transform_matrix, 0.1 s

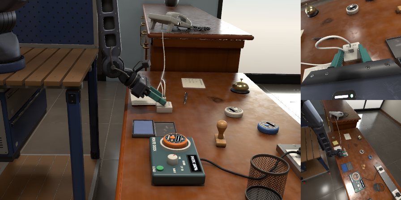R 342 592 785, 0 83 -56, 100 0 0, 46. Camera 1463 494 1209, -93 4 -36, 4 100 3
matrix: -0.002 1.000 0.004 0.342 0.565 -0.002 0.825 0.592 0.825 0.004 -0.565 0.785; gripper: 0.046

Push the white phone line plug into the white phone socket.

matrix: -0.003 1.000 0.005 0.342 0.565 -0.003 0.825 0.581 0.825 0.005 -0.565 0.797; gripper: 0.066
